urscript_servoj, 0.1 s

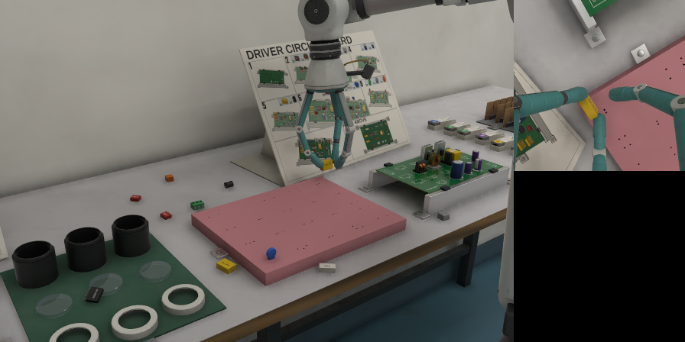R joints 94 83 -104 88 -87 84 90, 418 -513 62, -12 4 -99, -7 100 5, 28, tips 0 -21 200, 17 9 199, -17 10 199. Torso joints 349. Base. Camera 47 425 457, 46 -80 -38, -87 -50 0
servoj([1.6376, 1.4568, -1.8155, 1.5381, -1.5131, 1.4699, 1.5748])
rq_move(215)
set_thumb([0.000, -0.021, 0.200])
set_index([0.017, 0.009, 0.199])
set_middle([-0.017, 0.010, 0.199])
set_torso([0.349])
set_base([0.000, 0.000, 0.0000])

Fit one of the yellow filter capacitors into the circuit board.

servoj([1.6410, 1.6565, -1.7788, 1.7298, -1.6046, 1.4795, 1.5900])
rq_move(219)
set_thumb([0.000, -0.020, 0.198])
set_index([0.017, 0.010, 0.198])
set_middle([-0.015, 0.008, 0.199])
set_base([0.000, 0.000, 0.0003])
